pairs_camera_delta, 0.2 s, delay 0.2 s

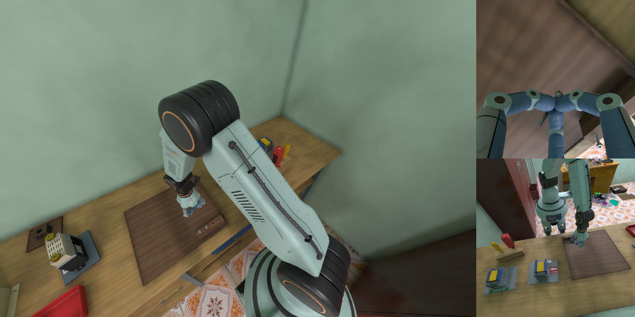R -206 231 742, 1 67 75, 68 54 -49, 1, tips 0 -10 133, 6 4 133, -7 5 133. Base. Camera 768, 0 -68 -73

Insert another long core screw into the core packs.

position x=+28 y=-44 z=+16 rotation rx=+14.1 ry=+6.0 rz=-8.9 grip=-1 thumb thumb_x=+0 thumb_y=+3 thumb_z=-2 index index_x=-5 index_y=-2 index_z=-3 middle middle_x=+4 middle_y=-4 middle_z=-3
